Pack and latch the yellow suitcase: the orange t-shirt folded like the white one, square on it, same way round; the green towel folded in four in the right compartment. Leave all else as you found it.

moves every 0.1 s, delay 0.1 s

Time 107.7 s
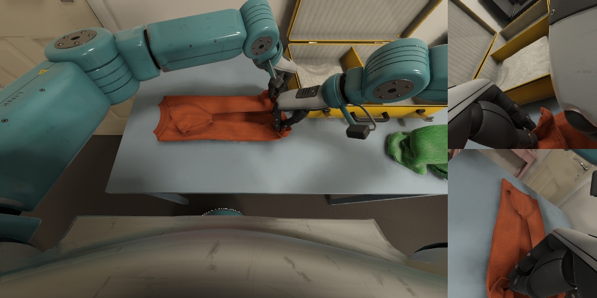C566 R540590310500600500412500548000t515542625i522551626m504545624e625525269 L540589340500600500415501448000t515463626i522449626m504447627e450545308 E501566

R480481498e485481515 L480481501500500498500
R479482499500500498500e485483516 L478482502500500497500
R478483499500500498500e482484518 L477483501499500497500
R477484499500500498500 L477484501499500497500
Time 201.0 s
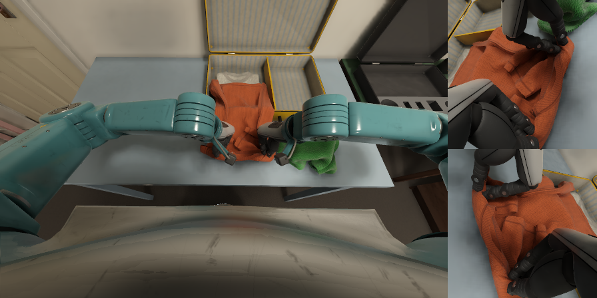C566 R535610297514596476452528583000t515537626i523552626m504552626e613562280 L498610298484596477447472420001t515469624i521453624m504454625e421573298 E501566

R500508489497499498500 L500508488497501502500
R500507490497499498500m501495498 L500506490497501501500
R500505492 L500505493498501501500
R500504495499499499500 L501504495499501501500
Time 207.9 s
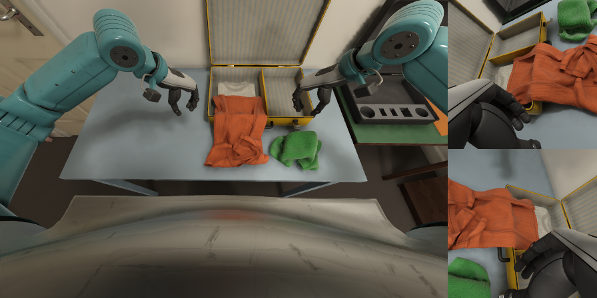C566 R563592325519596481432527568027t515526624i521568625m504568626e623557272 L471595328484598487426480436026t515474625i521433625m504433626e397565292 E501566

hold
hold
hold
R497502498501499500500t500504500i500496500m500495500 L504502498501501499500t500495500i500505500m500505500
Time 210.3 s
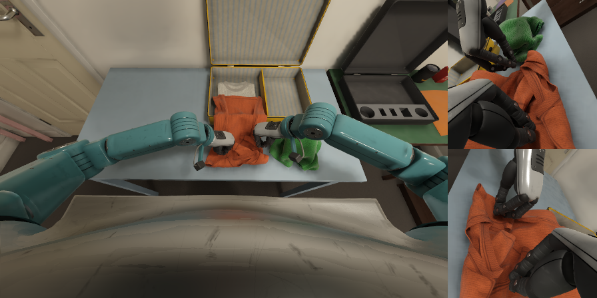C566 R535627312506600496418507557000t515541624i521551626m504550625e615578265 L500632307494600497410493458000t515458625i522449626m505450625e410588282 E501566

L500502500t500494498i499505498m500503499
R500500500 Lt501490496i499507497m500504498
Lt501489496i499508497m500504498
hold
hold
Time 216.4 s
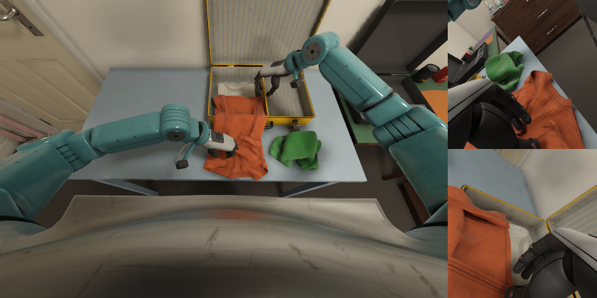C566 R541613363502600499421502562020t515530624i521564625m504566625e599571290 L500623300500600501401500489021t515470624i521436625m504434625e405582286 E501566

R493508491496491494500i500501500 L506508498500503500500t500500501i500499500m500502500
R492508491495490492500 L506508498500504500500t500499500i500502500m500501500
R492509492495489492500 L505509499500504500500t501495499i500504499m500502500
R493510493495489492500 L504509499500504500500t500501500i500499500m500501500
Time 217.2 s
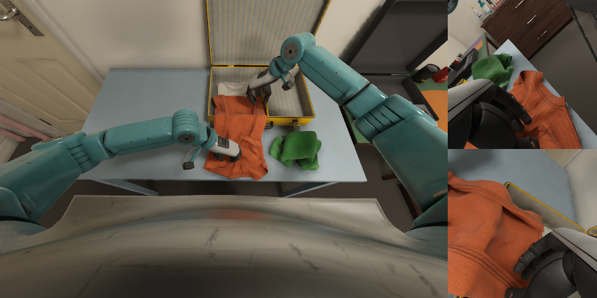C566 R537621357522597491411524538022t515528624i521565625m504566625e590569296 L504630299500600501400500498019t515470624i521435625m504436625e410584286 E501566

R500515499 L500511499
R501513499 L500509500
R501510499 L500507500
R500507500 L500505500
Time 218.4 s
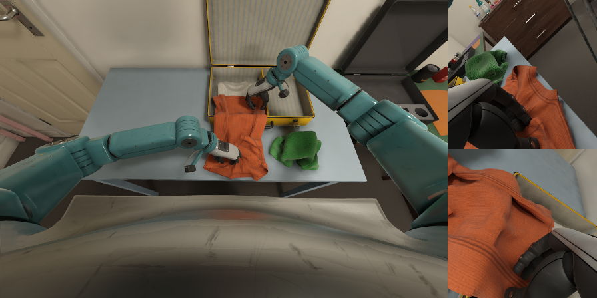C566 R537628357522597491411524538022t515528624i521565625m504566625e588572295 L504636299500600501400500498020t515470624i521435626m504435625e410586284 E501566

hold
L500501500
L500502500
hold
Lt500501501
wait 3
R500502500t500505500i500496500m500495500 Lt500494500i500506500m500504501
R501503500
R501503500t500505500i500496500m500495500 Lt500493499i500506500m500505500
Rt500504500i500496500m500495500 Lt500493499i500506499m500506499
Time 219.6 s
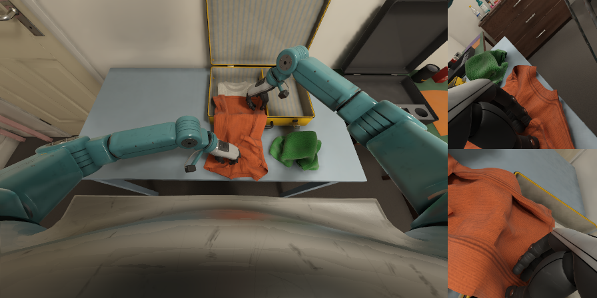C566 R537628357522597491411524538016t515531624i521562625m504562625e588572295 L504636299500600501400500498014t515468625i521440626m504438626e410586284 E501566

Rt500504500i500496500m500495500 Lt500494500i500506500m500506500
Rt500504500i500496500m500495500 Lt500495500i500506500m500505500
Rt500504500i500496500m500495500 Lt500499500i500506500m500505500
Rt500504500i500496500m500495500 Lt500499499i500507499m500506500
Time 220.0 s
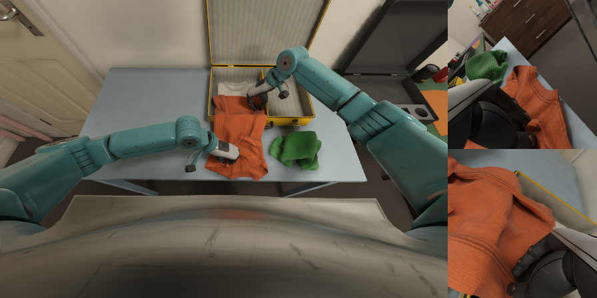C566 R537629357522597491411524538006t515536624i521557625m504556625e588572295 L504636299500600501400500498004t515464625i521445626m504444626e410586284 E501566

Rt500504500i500495500m500495500 Li500507498m500506499
Rt500505500i500495500m500495500 Lm500507499
Rt500506500i500494500m500494500 Lt501493499i499504499m500502499
Rt500508499i500493498 Lt501489497i499506498m500502498
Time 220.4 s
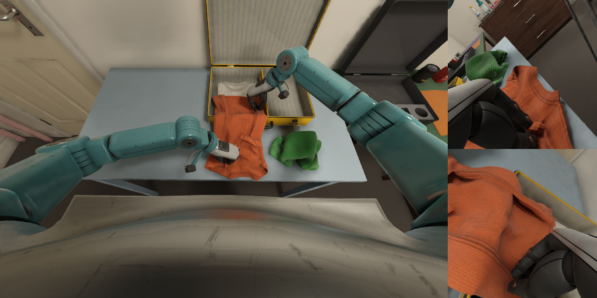C566 R537629357522597491411524538000t515539625i521554626m504551626e588572295 L504636299500600501400500498001t515466625i522450626m504450626e410586284 E501566

Rt500505498i499495498m500498498 Lt501484495i499509496m500503497
Rt500511497i499492498m500497498
Rt501515495i499491497m500496498
Rt502517495i499490497 Li498509497
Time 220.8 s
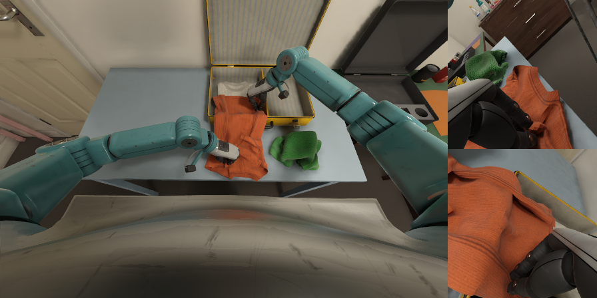C566 R537629357522597491411524538000t515538626i521551626m504547625e588572295 L504636299500600501400500498000t515464625i522450625m504450625e410586284 E501566

Rt502515495
hold
Ri498489496
R500499501 L500500500
R499496501501500501500 L501496500500499500500
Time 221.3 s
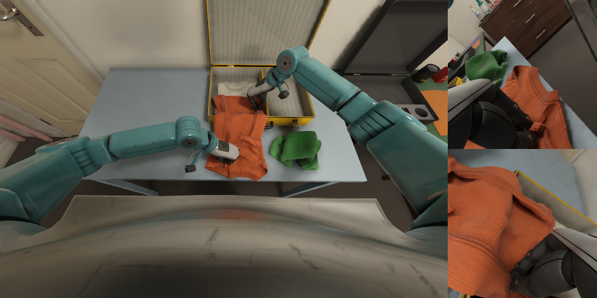C566 R537629357522597491411524538000t514542625i522553626m504545625e588572295 L504636299500600501400500498000t515464625i522450625m504450625e410586284 E501566

R498493501501500502500 L502491501500497500500
R497492500501500503500 L505488501500496499500
R496492501501500503500 L507488501500496499500
R495493501501500503500 L509490501500495500500
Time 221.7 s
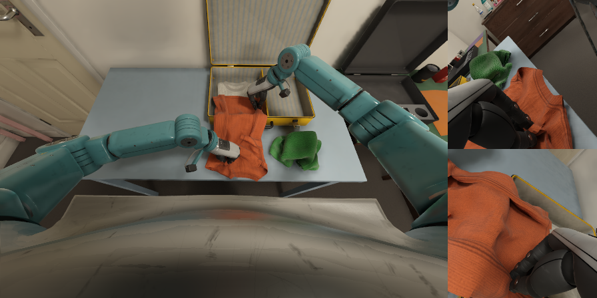C566 R536626357520598492410522538000t514541625i522552626m504546625e589572295 L505633299500600501400500495000t514463625i522450626m504450625e410586285 E501566

R494494502502500503500 L510491501500494500500
R493495502502500503500 L511492501500493500500
R494496501501500503500 L510494501500495500500
L506497501500497500500
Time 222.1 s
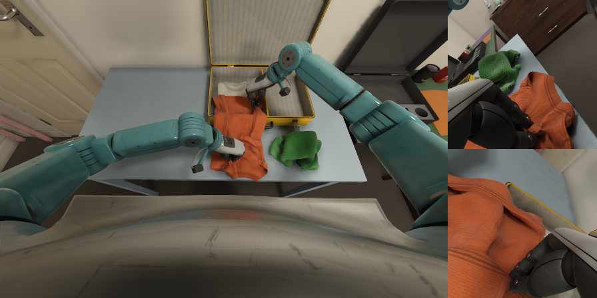C566 R534624358516599494409517538000t514541625i522552626m504546625e589572295 L509629299501600500401501486000t514463625i522450625m504450625e414587286 E501566

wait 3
R500500500
hold
R499500500
R498499500 L499501499500501500500
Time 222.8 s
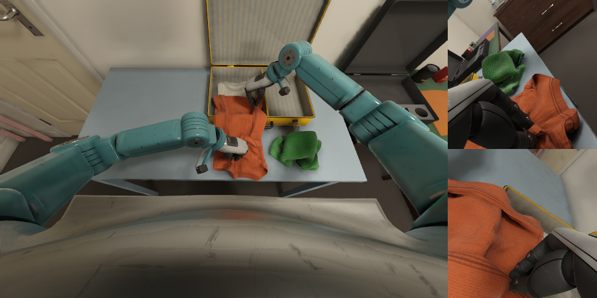C566 R533623358514599494409515538000t514541625i522552626m504546625e589572295 L510628300501600500401501484000t514463625i522450625m504450625e416588286 E501566

R497499501500500501500 L497503499500502500500
R496499501501500502500 L494504499500503500500
R495498501501500502500 L492505499500503500500t502486496
R493498501501500503500 L491506500500504500500
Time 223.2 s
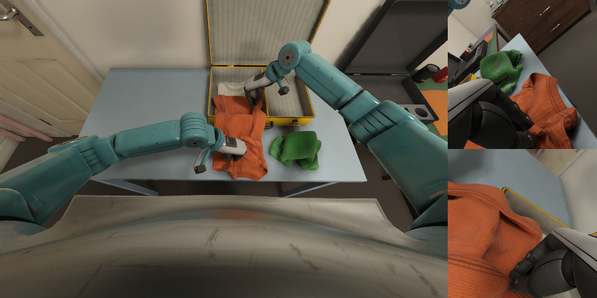C566 R531623358513599495409514539000t514541625i522552626m504546625e588572295 L509629299501600500401501487000t514463625i522450625m504450625e413587285 E501566

R491498502501500503500 L491507499500505500500
R490500502502500504500 L491507500500505500500
R489500503502500504500 L492508500500505500500
R489501502502500504500 L493508500500504500500
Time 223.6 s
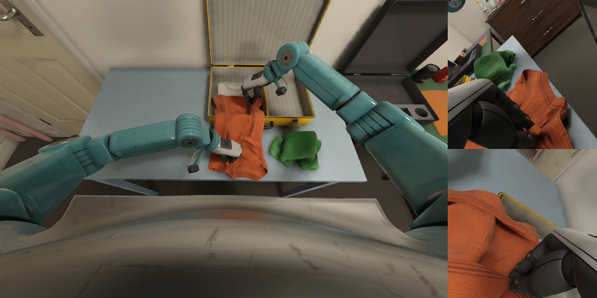C566 R528622359509600497408509539000t514541625i522552626m504546625e587573295 L505632299501600500400501493000t514463625i522450626m504450625e411586285 E501566

R489502502502500504500 L494507499
R490503502502500504500 L496506499500501500500
R492503502501500504500 L498505500500501500500
R495503501501500503500 L498504500
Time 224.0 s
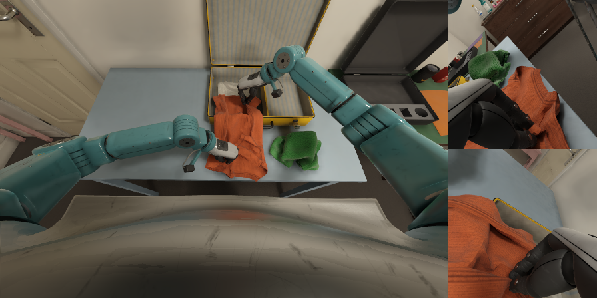C566 R523623360503600500408503539000t514541625i522552626m504546625e585575295 L503634299501600501400501497000t514463625i522450626m504450625e409586284 E501566

R496502501 L499503500500501500500
hold
hold
hold
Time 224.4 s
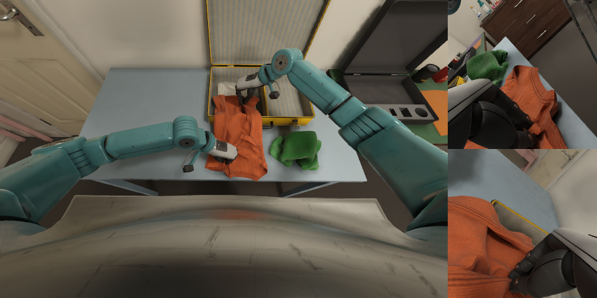C566 R521623360500600500408500539000t514541625i522552626m504546625e584576295 L503635299501600501400501498000t514463625i522450626m504450625e409586284 E501566

Lt502487496i498508497
Lt501493497i499501499m500498500
Lt501503499i499491500m500489500
Lt501508499i500485500m500488500
Lt501509500i500484500m501487500
Lt501509500i500487499m500493501
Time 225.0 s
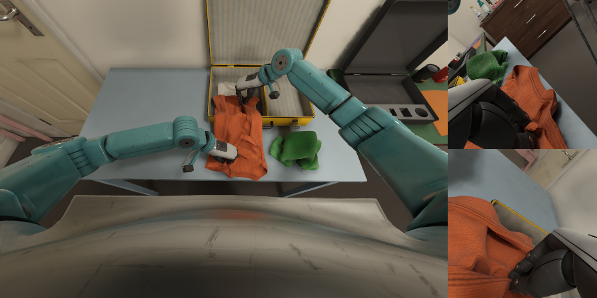C566 R521623360500600500408500539000t514541625i522552626m504546625e585576294 L503636299501600501400501498008t515465624i521444626m504441625e409586284 E501566

Lt501506500i500496499
Li500501500
Li500499501
Lt500495500i500499500m500501499
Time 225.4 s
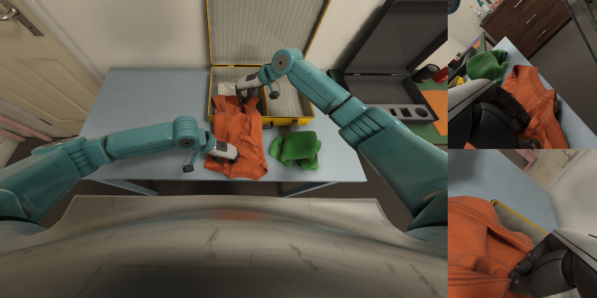C566 R521623360500600500408500539000t514541625i522552626m504546625e585576294 L503636299501600501400501498025t516474624i521433625m504434625e409586284 E501566

Lt500490499i500502499m500503499
Lt500488498i500505499m500503499
Li500504499
Lt500496499m500502500
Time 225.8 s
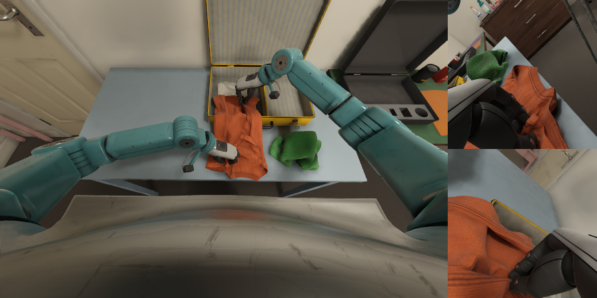C566 R521623360500600500408500539000t514541625i522552626m504546625e585576294 L503636299501600501400501498011t516463622i521437624m504437624e409586284 E501566

Lt500501500i500499500
Lt500503501
Lt500504501i500498501
Lm500499500
Lt500503501
Li500499500
L500499500
R500501500 L500497500
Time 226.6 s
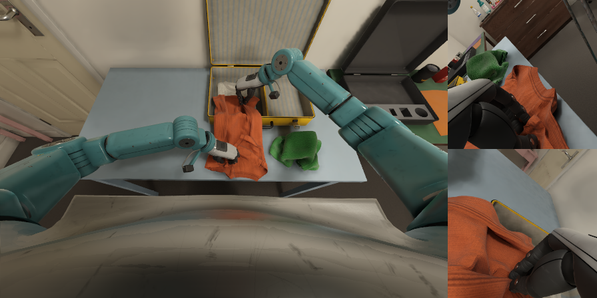C566 R521623360500600500408500539000t514541625i522552626m504546625e585576294 L503636299501600501400501498016t515467624i521435625m504438625e409586284 E501566

R501502500 L500494500t500501500
R501503500 L499491500
R501503500 L497490500t500504501i500501501m500498501
R501504501 L495491500m500497501
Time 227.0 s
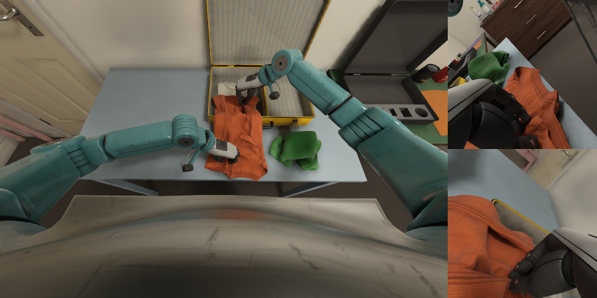C566 R522624360500600500408500539000t514541625i522552626m504546625e585576294 L503633299501600501400501498017t515468624i521434625m504437625e408585284 E501566

R500505501 L492494500i500501500
R500504501 L489497500
L489502500
L491507500
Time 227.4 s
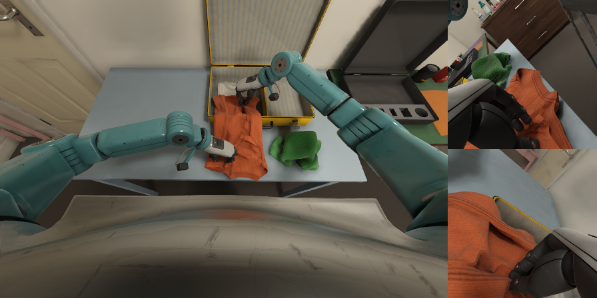C566 R522626361500600500408500539000t514541625i522552626m504546625e584576294 L499631299501600501400501498021t515471625i521435625m504435625e405584284 E501566

R500500500 L495509500
L498510500
L499509500
L500507500
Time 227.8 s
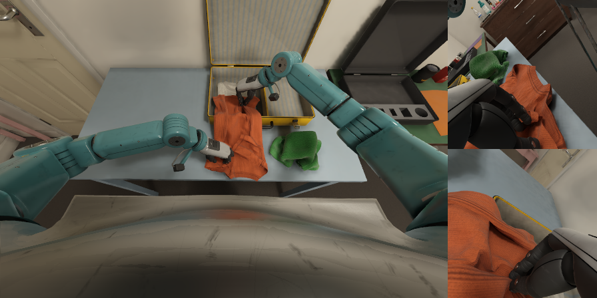C566 R522626361500600500408500539000t514541625i522552626m504546625e584576294 L497634299501600501400501498021t515471625i521435625m504435626e403584282 E501566

L500504500
hold
Li500499500
hold
Lt500501499m501499500
Rt502513496m500498499 Lt500495499i500503500m500504500
Rt502505498i499497499m500505500 Lm500505500
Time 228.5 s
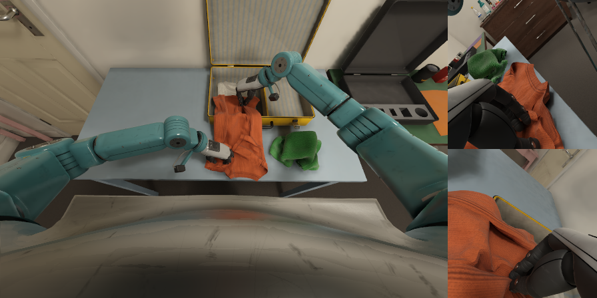C566 R522626361500600500408500539000t514541625i522552626m504546625e584576294 L497635299501600501400501498021t515471624i521435625m504435625e403584282 E501566

Rt501494499i500509501m500513501 Lt500496500i500504500
Rt502489499i499513499m500514501 Lt500497500i500504500m500505500
Rt501486499m500514500 Lt500497500i500504500m500505500
Rt500491500 L499501500t500497500i500504500m500505500
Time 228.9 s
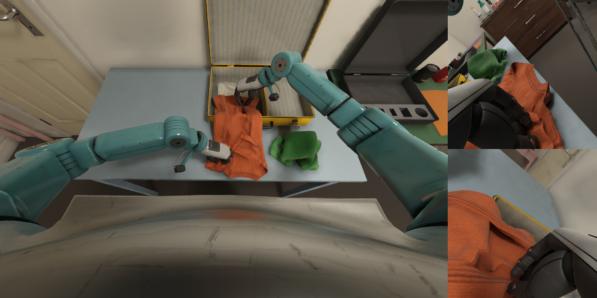C566 R522626361500600500408500539014t515532624i521563626m504560625e584576294 L497635299501600501400501498010t515466624i521440625m504442625e403584282 E501566

Ri500503500 Lt500497500i500504500m500505500
Lt500496500i500505500m500505500
Lt500496500i500505500m500505500
Lt500496500i500505500m500506500
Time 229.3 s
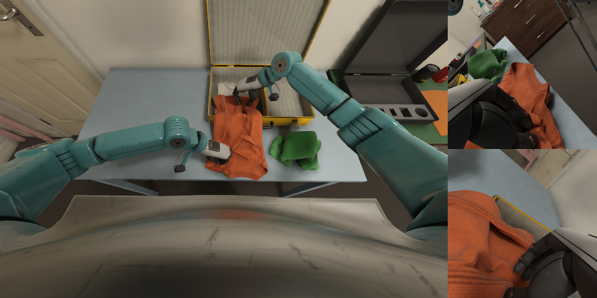C566 R522626361500600500408500539022t515528624i521565625m504565625e584576294 L497635299501600501400501498001t515463624i521445626m504447626e403584282 E501566

Lt500495500i500506500m500506500
Lt500495500i500506499
Lt500493500i500506499
Lt500493498m501504498
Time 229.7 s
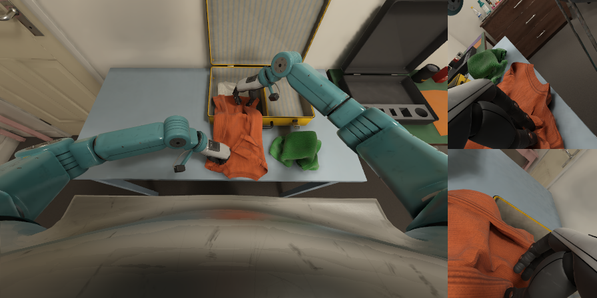C566 R522626361500600500408500539022t515528624i521565625m504565625e584576294 L497635299501600501400501498000t515462626i521448626m504451627e403584282 E501566

Lt500489496i499508497m501505497
Lt501484494i499509496m501507496
hold
Lm500506497
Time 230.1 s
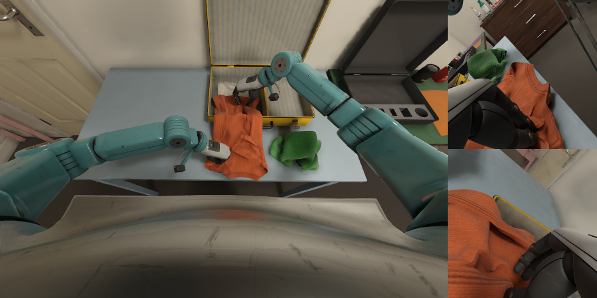C566 R522626361500600500408500539022t515528624i521565625m504565625e584576294 L497635299501600501400501498000t515463626i522453625m504451626e403584282 E501566

hold
hold
hold
hold
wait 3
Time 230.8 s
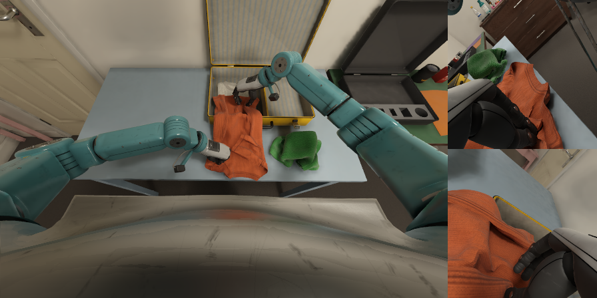C566 R522626361500600500408500539022t515528624i521565625m504565625e584576294 L497635299501600501400501498000t514462625i521456623m503452626e403584282 E501566

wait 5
R500494500 L500496500
R500488500e505493503 L500491500
R501484500 L501488501
R502485500 L502488501
R503485500500502500500 L503488500500499500500
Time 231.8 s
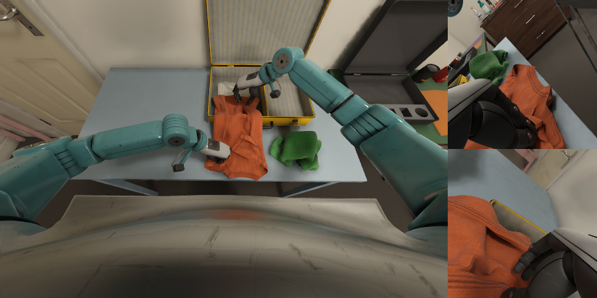C566 R522622361500600501408500539022t515528624i521565625m504565625e586574295 L497632299501600501400501498000t514462625i521456623m503452626e403583282 E501566

R505486500500503500500 L503488499500498500500
R508487501500504500500 L504489500500497500500
R511490501500505500500 L505491501500497500500
R513492501500506500500 L507492501500497500500
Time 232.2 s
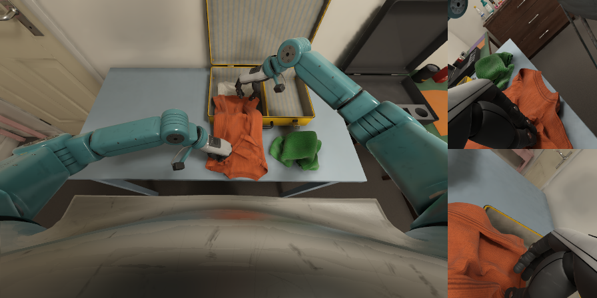C566 R524616361500600501409500542022t515528624i521565625m504565625e588572295 L498628299501600501400501495000t514462625i521456623m503452626e404583284 E501566

R513494501500505500500 L506493501500497500500
R508496501 L504496500
L501499500500499500500
hold
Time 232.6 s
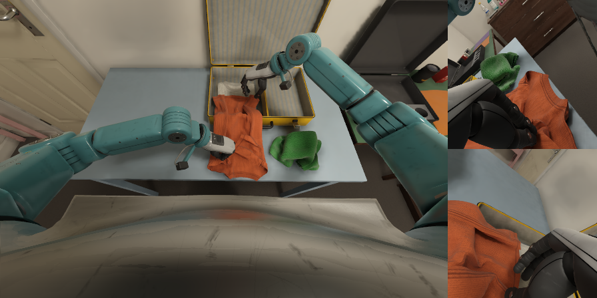C566 R529613361500600501412500548022t515528624i521565625m504565625e592572294 L500625299501600501400501492000t514462625i521456623m503452626e406583285 E501566

L500500500
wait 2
R500500500 L501499500500499500500
L503497500
L506495500500498500500
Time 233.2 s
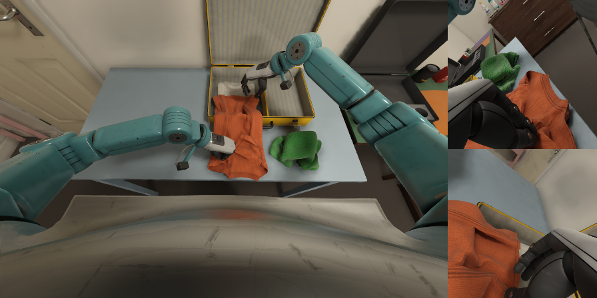C566 R529613361500600501412500548022t515528624i521565625m504565625e592572294 L501625299501600501400501491000t514462625i521456623m503452626e406583285 E501566

L508493501500496500500
L510492501500495500500
L511492501500495500500
L513494502500494500500
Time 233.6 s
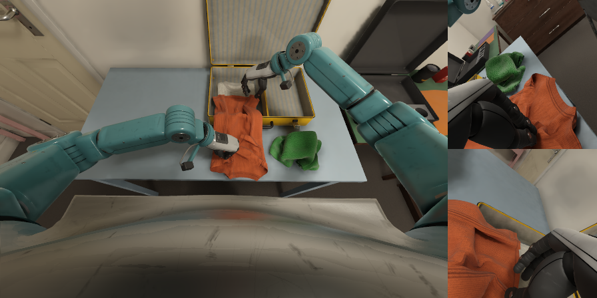C566 R529613361500600501412500548022t515528624i521565625m504565625e592572294 L503622299500600500401500486000t514462625i521456623m503452626e409584286 E501566

L514497502500493500500
L514499502500493500500
L514501502500493500500
L514502502500493500500
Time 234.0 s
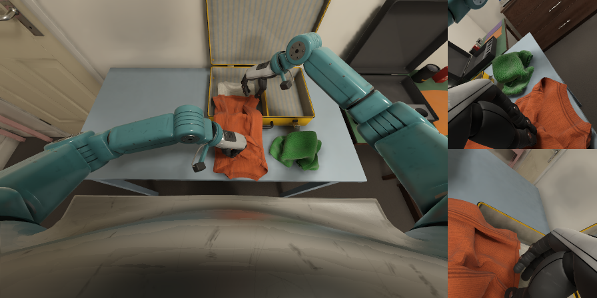C566 R529613361500600501412500548022t515528624i521565625m504565625e592572294 L509620300500600500403500477000t514462625i521456623m503452626e415586287 E501566

L514503502500493500500e514504502
L512504502500494500500
L510505502501496500500
L508504501500497500500
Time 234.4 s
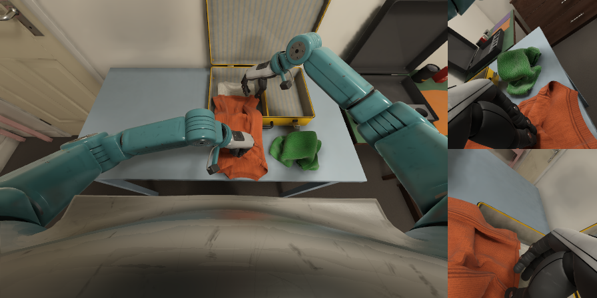C566 R529613361500600501412500548022t515528624i521565625m504565625e592572294 L515622301500600500405500467000t514462625i521456623m503452626e421588288 E501566

L506503501500498500500
hold
L500501501500499500500
hold
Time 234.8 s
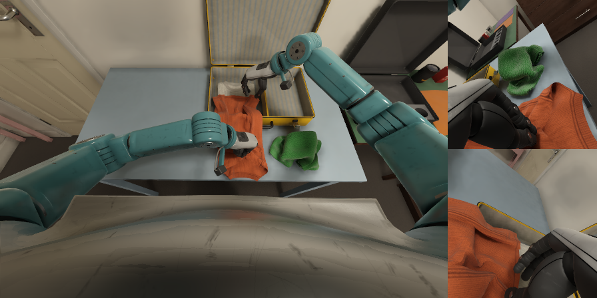C566 R529613361500600501412500548022t515528624i521565625m504565625e592572294 L517623302500600500407500464000t514462625i521456623m503452626e423589288 E501566

hold
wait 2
L502501500
L504502500500499500500
L506503500500498500500
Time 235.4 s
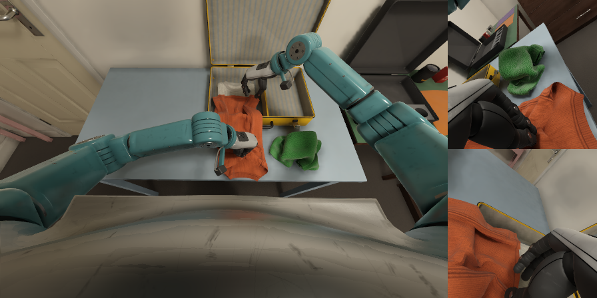C566 R529613361500600501412500548022t515528624i521565625m504565625e592572294 L517623302500600500407500464000t514462625i521456623m503452626e424589287 E501566

L508504500500497500500
L509505501500496500500
L510507501500495500500
L510508501500495500500
